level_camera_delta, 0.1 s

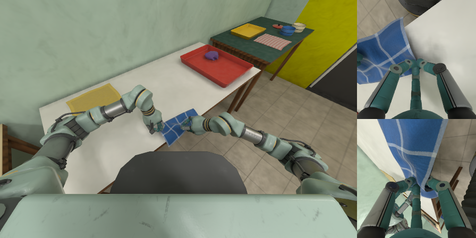R 33 554 346, -62 68 39, -17 37 -92, 8, tips 0 -11 149, 12 8 148, -9 6 148. L -108 567 336, 17 98 -3, -75 11 -65, 0, tips 0 8 148, 4 -3 147, -7 -6 147. Base. Head 0 54. Camera 588, 0 82 58, 100 0 0

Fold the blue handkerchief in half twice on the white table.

R503506496501500502599t500449499i543524499m455526499 L499497499504500488500t500487494i489508492m512510492 B500500500
